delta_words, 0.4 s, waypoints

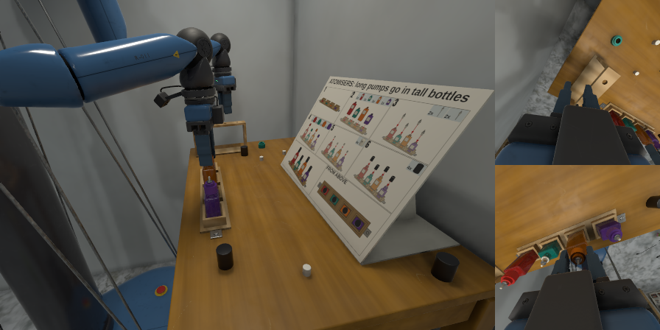R -103 195 508, 0 100 0, -1 0 -100, 35. L -92 163 917, 0 100 0, 55 0 -84, 26. Base. Camera 315, -2 40 92, 100 5 0

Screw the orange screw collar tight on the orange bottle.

R near 1 ccw 50 B500500500
